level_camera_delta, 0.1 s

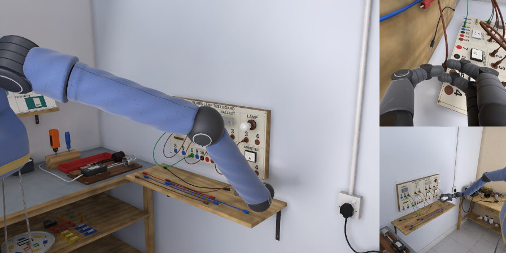R 228 673 1668, -20 22 95, -18 -96 19, 0, tips 0 -9 158, 15 16 163, -15 0 157. Base. Camera 1577, 0 24 97, 100 1 0

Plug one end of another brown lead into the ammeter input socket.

R512494502500498498500t500516488i500480488m500491494 B500500500
